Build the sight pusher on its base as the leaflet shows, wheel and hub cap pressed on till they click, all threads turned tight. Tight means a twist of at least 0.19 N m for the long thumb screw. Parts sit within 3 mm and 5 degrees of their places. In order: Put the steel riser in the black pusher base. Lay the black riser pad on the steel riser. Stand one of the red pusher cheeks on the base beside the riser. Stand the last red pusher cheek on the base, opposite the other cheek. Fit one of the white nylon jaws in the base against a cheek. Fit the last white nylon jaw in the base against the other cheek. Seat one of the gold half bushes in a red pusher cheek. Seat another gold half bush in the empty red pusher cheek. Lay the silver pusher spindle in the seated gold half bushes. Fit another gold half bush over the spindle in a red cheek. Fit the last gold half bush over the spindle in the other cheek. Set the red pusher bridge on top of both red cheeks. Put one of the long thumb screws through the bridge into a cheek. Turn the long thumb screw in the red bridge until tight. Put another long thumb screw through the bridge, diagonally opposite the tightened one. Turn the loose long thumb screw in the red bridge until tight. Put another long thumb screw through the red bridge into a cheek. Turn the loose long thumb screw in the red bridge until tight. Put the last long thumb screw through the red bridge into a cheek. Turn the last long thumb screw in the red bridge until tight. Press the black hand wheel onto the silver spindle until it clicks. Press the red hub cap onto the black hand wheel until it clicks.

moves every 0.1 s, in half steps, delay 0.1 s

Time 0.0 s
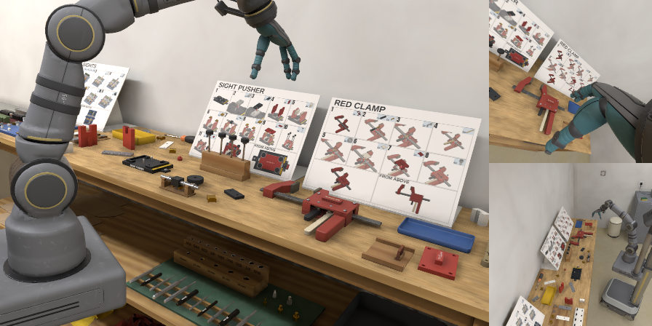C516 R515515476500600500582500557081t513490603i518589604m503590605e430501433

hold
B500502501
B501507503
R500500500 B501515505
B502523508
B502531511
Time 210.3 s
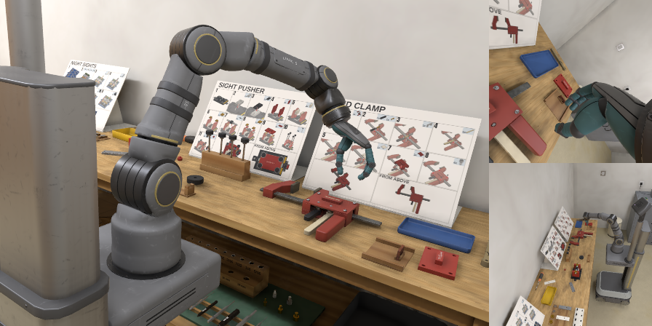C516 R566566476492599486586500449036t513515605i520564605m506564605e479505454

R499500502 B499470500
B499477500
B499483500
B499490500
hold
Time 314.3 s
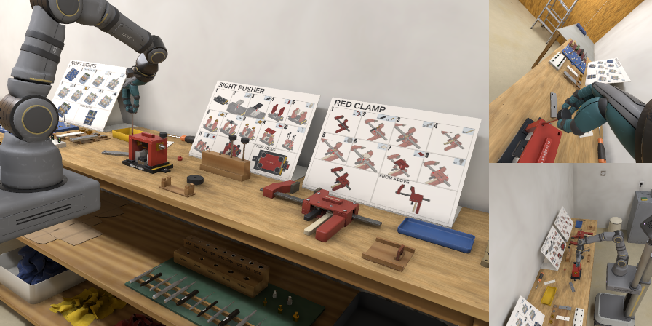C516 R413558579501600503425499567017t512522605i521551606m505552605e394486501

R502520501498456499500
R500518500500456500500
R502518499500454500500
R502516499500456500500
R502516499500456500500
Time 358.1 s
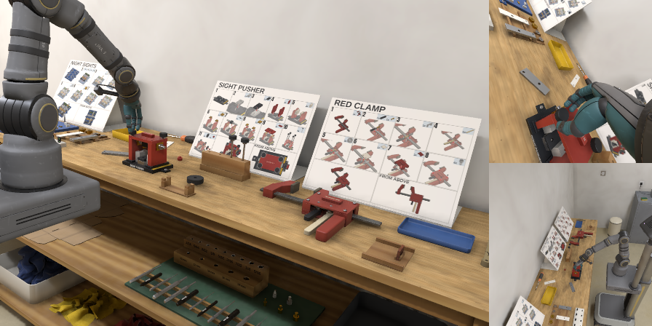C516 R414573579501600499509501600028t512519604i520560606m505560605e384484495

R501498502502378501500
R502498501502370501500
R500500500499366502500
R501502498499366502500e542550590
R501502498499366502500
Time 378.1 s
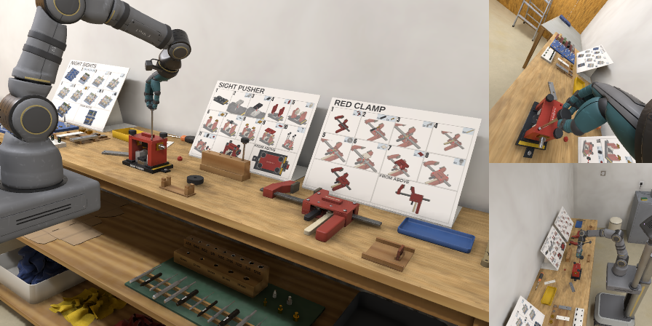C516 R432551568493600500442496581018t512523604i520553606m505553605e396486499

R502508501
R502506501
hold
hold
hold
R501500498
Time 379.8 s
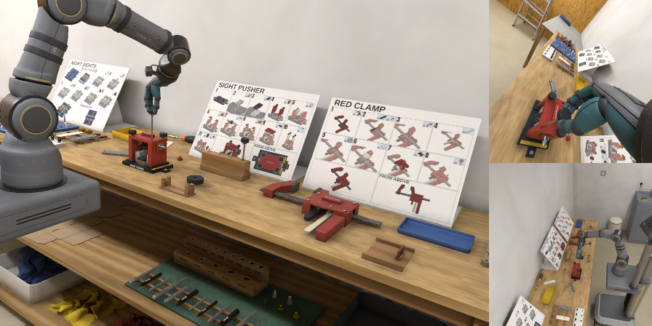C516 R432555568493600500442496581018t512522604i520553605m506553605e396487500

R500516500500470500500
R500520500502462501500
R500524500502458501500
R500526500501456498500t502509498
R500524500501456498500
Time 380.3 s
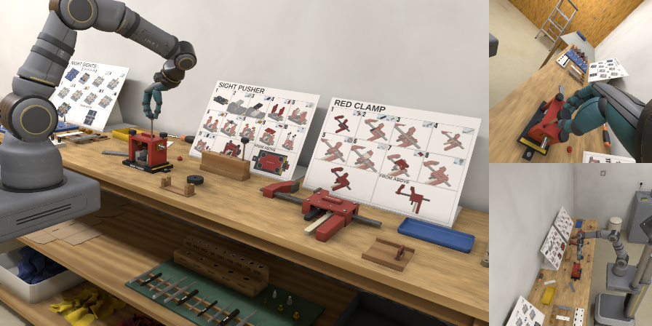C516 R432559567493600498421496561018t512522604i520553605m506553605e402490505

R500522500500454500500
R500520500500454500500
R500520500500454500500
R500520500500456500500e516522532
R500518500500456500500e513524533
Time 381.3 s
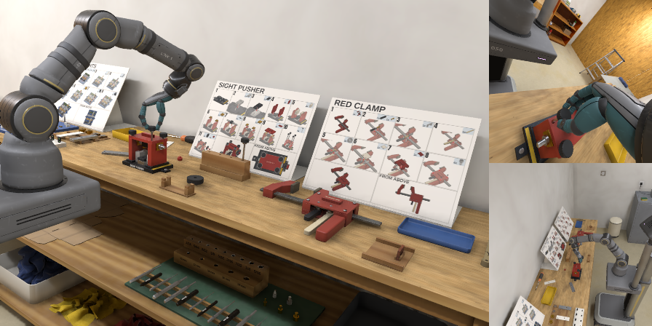C516 R432568567496600495400496500018t512522605i520553605m506553605e410499517

R500512500500454500500
R500508500500454500500
R500508500500456500500
R501506498500456500500
R501506498498456499500
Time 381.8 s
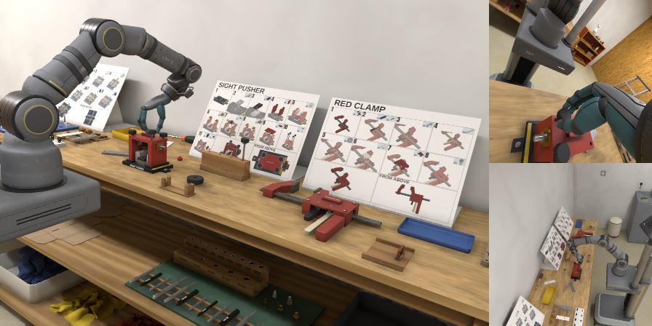C516 R432571567498600494406496465018t512522605i520553605m506553605e411504522

R501504498500456500500
R500506500500456500500
R500506500500460500500
R500508500501464498500
R500510500501476498500
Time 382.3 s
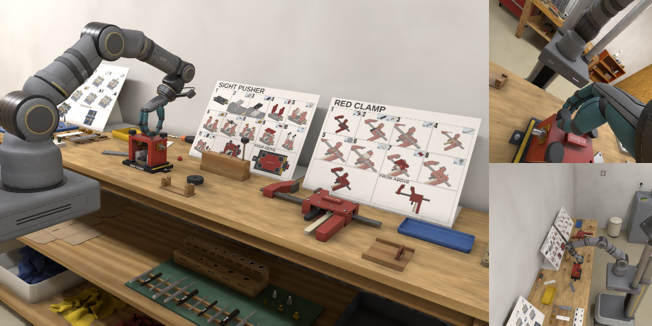C516 R432572567500600494424496435018t512522605i520553605m506553605e410506526

R501512498
R501510498
R501508498
R502506499
Rt502512497i499493497m499497499
Rt502513497
Ri499492498m500496499
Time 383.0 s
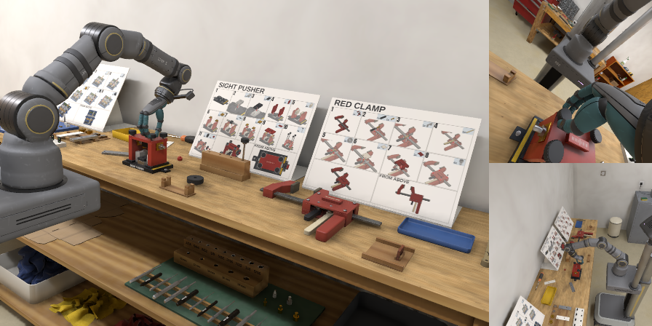C516 R432574567501600494428497431017t512522604i520552605m505552605e410506526

Rt502513497i499492498
Rm500496499
hold
Rt502515496i499491497m500495499
R502502499506512502500t502518495i498490496m500494498
R503500497512528501500
R503500497512564501500
R501500498506598500500t503518495
R501500498502622501500
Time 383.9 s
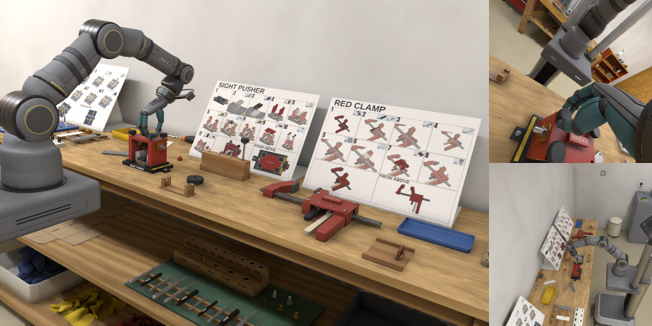C516 R432574567500600500414500449017t511523604i520552605m506552605e411503521

R502500499500630500500e484454449
R502500499500632500500
R502500499500634500500
R502500499502634501500
R502500499502634501500t505518495
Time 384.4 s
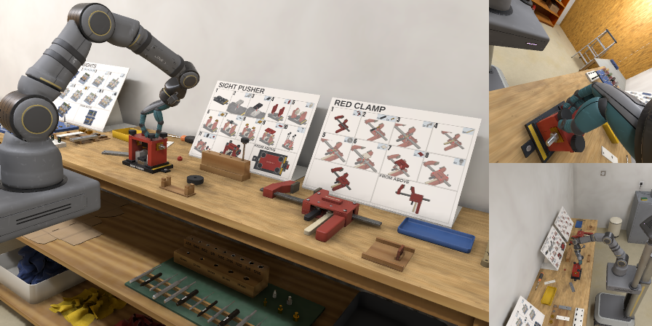C516 R432574567501600500410501543017t511523605i520552605m506552605e404492509

R502500499500632500500
R501500498500632500500
R501500498500632500500
R501500496502628501500
R501500496502604501500
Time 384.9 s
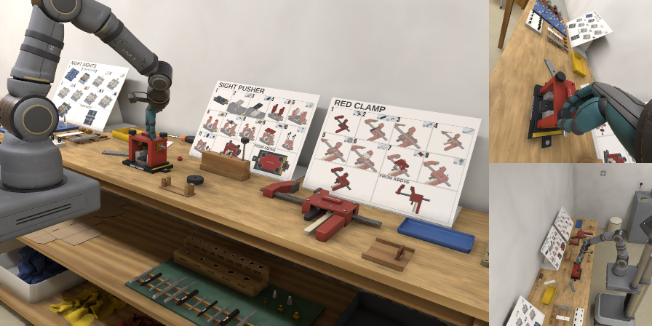C516 R432574567501600499478501598017t512523605i520552605m506553605e392485497

R501500496502578501500m499492497
R501500498500560500500
R499500498500554500500
R499500498500552500500
R499500498499550502500
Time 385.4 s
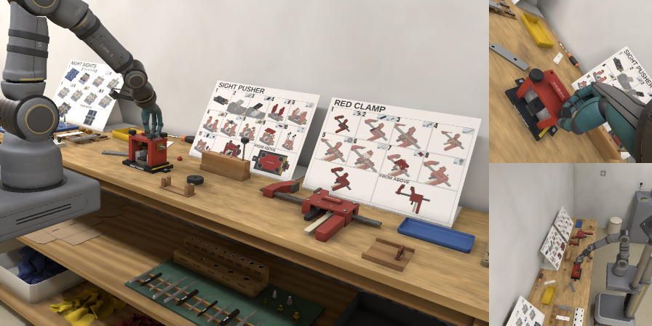C516 R432574567501600499540500592017t513524605i520554605m505553605e384483491

R499500498499548502500
R499500498500548500500t502515495i498487496
R499500498500548500500
R501500498500548500500
R501502498500560500500
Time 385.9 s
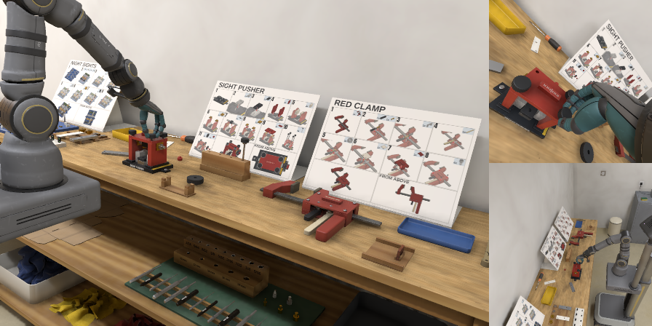C516 R432574567500600499570500571016t513525604i520554605m504553606e382483490

R501502498500586500500
R500500500501612498500
R500500500501628498500
R500500500501632498500
R500500500500632500500
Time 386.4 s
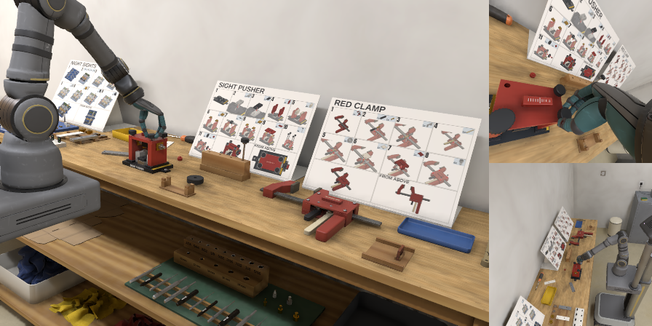C516 R432574567500600500599500512017t513524604i520553605m505553605e387484498

R500500500500632500500
R498500499500632500500
R498500499500632500500
R498500499498632499500
R500500500498614499500
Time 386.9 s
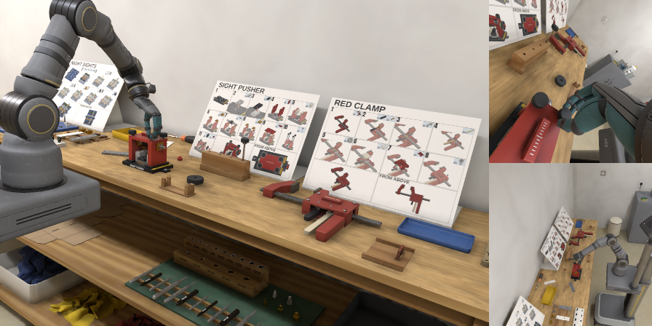C516 R432574567500600500563500423017t513523604i520553605m505552605e397493516

R500500500498572499500t501517495
R500500500500532500500
hold
Rt501515495i499489496m501494497
Rt501517495
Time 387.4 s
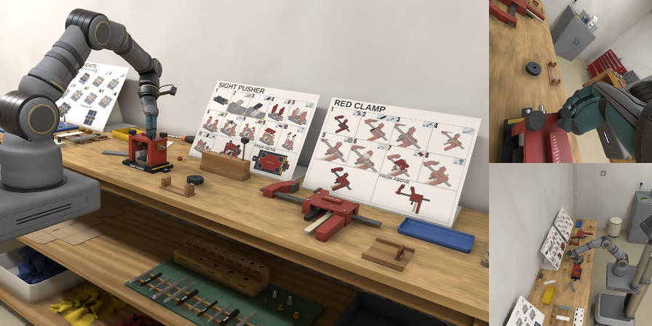C516 R432574567500600500516499401016t512523604i520553605m505552605e402500523

R500498500t501510498i499493498m500496499
R500494500501496502500t500502500i499499500m499499500
R500490500501478502500t500499500i499501500m499500500
R500492500500440500500t500499500i499501500m499501500
R500494500501402498500t500498500i499502500m500502500
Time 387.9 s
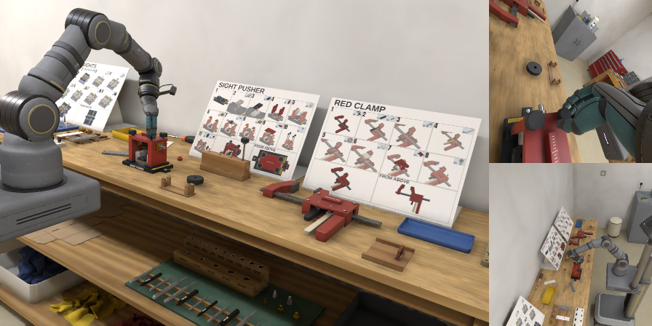C516 R432573567499600500519500402019t512522605i520554606m505553606e402499523

R500496500500380500500t500498500i500502500m500503500
R502498499500374500500t500496500i500505500m500506500
R502498499500374500500i500505499m501505499
R501498498500374500500t500499500i500503500
R500498500500374500500
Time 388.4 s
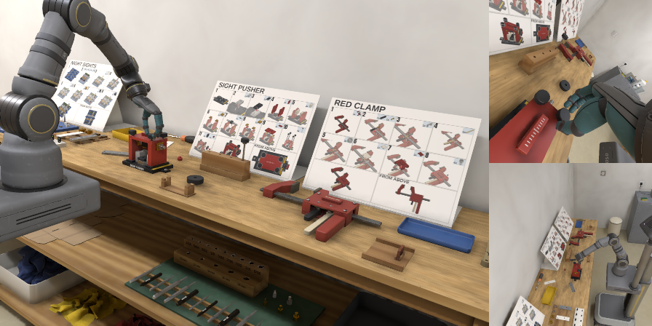C516 R432573567500600500587500450028t512518605i520559605m505559606e393489510

R501498498500374500500
R501500498502374501500
R501500498502384501500
R502498501502408501500
R504498501502430501500
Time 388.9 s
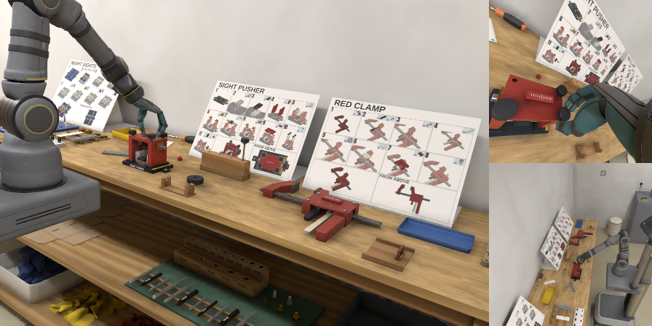C516 R431573567500600499590501543029t512519605i520561606m505560605e383483493

R504498501502444501500
R504500501500448500500
R504498501500448500500
R504500501500448500500
R502500501500448500500
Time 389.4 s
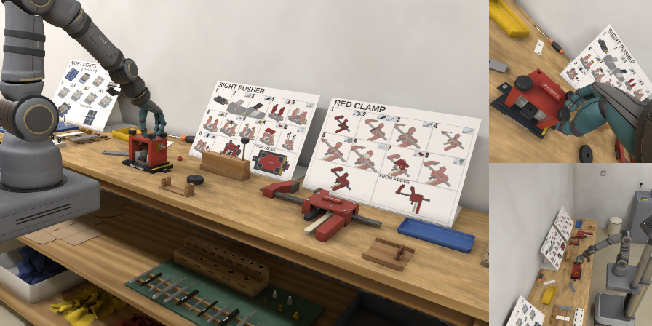C516 R432573567500600499561500580029t512519605i520561606m505560605e382483489

R502500501500448500500
R501498502500446500500
R502500501500430500500
R501498502502406501500
R502500501502386501500
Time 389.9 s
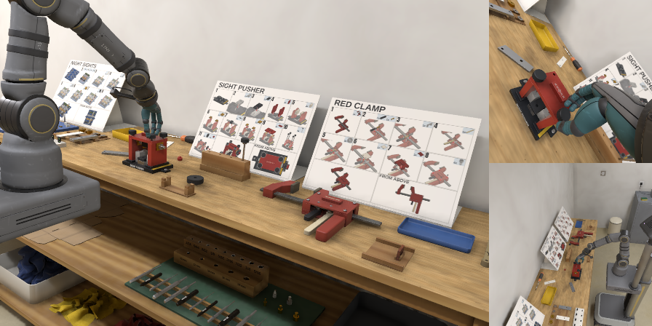C516 R432573567500600499523501597029t512519605i520561606m505560605e385483491

R501498502502376501500
R502500501500372500500
R502500501500372500500
R501502498499372502500
R501502498499372502500
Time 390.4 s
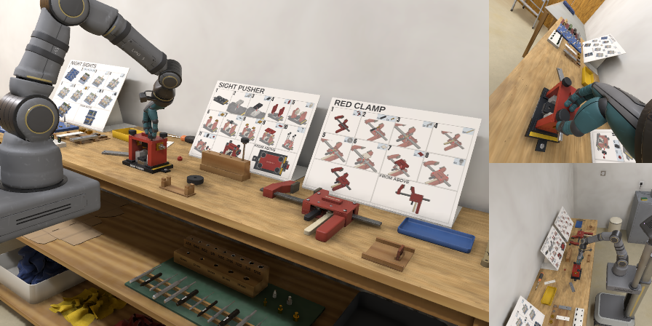C516 R432572567501600501436500577029t512519605i520561606m505560605e398488505

R501502498498374501500
R502500501498374499500
R500500500498374499500
R500500500500374500500
R502502501500392500500
